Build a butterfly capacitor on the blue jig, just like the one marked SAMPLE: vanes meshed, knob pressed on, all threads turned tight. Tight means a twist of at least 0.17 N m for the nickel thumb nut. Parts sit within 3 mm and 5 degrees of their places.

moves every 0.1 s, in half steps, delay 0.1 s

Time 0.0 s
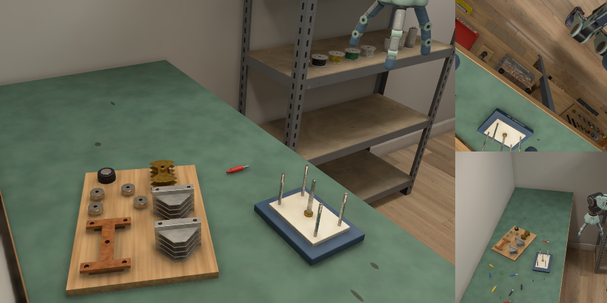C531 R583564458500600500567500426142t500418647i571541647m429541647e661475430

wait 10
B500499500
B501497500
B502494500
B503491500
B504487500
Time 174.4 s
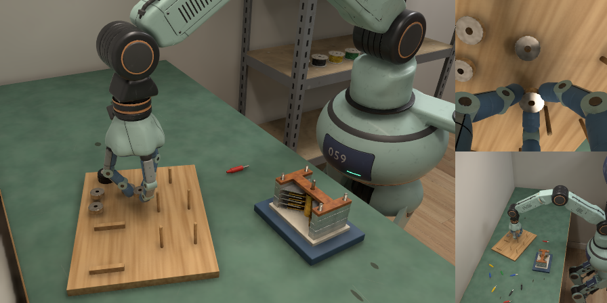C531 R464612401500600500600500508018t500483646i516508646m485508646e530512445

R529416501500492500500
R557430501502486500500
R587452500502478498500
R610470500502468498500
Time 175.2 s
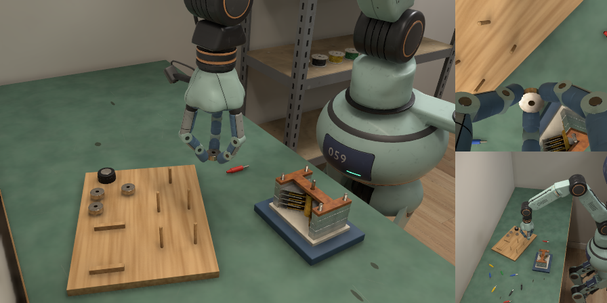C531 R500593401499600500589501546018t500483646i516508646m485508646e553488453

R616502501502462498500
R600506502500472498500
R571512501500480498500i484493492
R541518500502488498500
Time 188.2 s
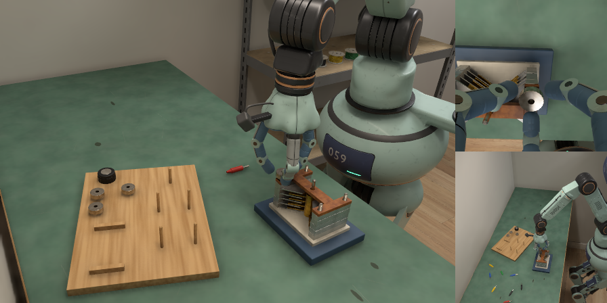C531 R527601400500600500483500599031t500477646i520512647m479512646e565482455

R500500500500382500500
R500500500500382500500
R500500502500382500500
R500500502500380500500
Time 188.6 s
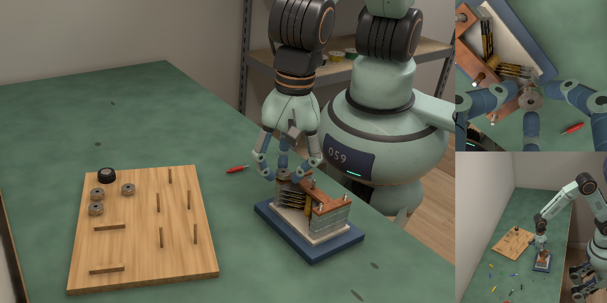C531 R527601400500600500413500549031t500476647i520512647m480512647e565482455

R500500500500380500500
R500500500500382500500
R500500500500380500500
R500500500500384500500
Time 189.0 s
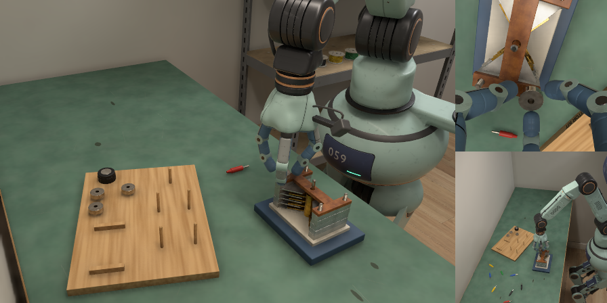C531 R527601401500600500408500461031t500476647i520512647m480512647e565482456

R500500500500382500500
R500500500500382500500
R500500500500382500500
R500500500500382502500
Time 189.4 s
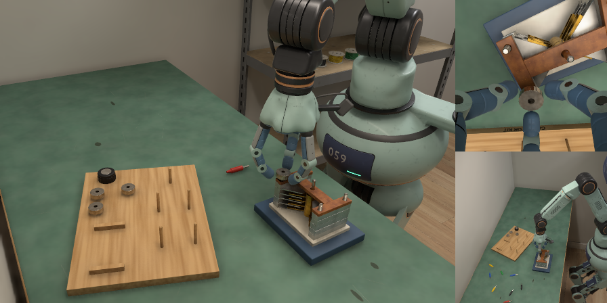C531 R527601401500600500472500404031t500476647i520512647m480512647e565482456

R500500500500382502500
R500500500500384500500
R500500500500382500500
R500500500500382500500
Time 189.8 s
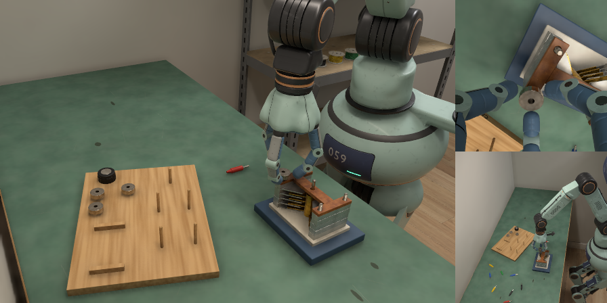C531 R527601401500600500558500419031t500476647i520512647m480512647e565482456

R500500500500384500500
R500500500500384502500
R500500500500382502500
R500500500500382500500
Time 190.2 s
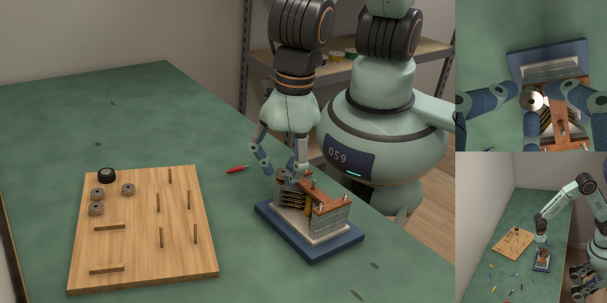C531 R527601401500600500600500495031t500476647i520512647m480512647e565482455

R500502500500384500500
R500502500500392500500
R500500500500430500500
R500500500500476500500
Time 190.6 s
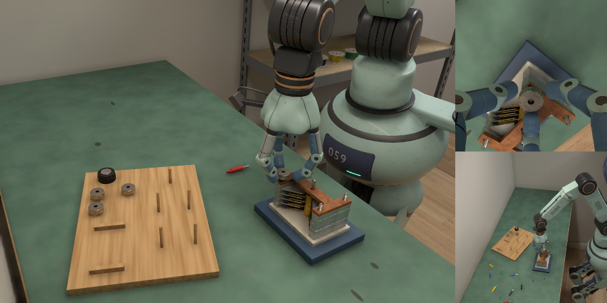C531 R527601401500600500572500569031t500476647i520512647m480512647e565482455

hold
hold
R500500498498504500500t500505500i495497500m504497500
R500500498498508500500
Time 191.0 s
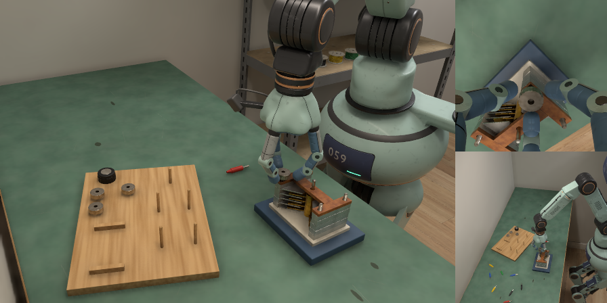C531 R527601401500600500569500572031t500477647i520512647m480512647e564482455

R500502500500516500500t500505500i495497500m505497500
R500502500502528500500t500505500i499499500m505497500
R500500498500562500500t500505500m505497500
R500500498500598500500t500501500i496498499m502498499
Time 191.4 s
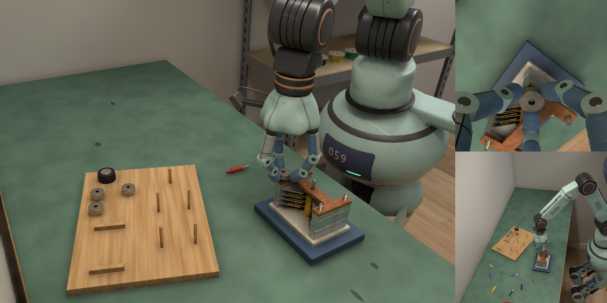C531 R527601400500600500582500558022t500482647i518510648m484510647e564482455

R500500500500614500500t500503498i490496496m505495496
R500500500500618500500t500506496i486493494m509492494
R500500500500618500500t500509496i486493493m511492494
R500500500500620498500m510492494
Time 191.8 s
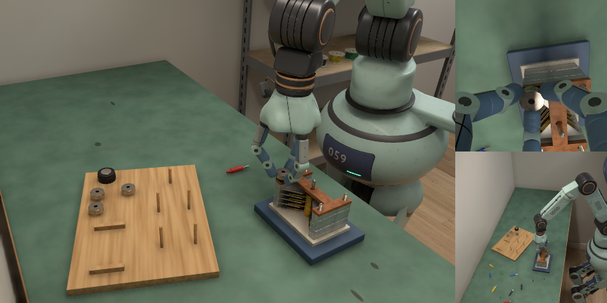C531 R527601400500600500597500476019t500483646i516509647m486509647e565482455

R500500500500616498500
R500498500500618500500t500509496
R500498498500618500500
R500500500500618500500
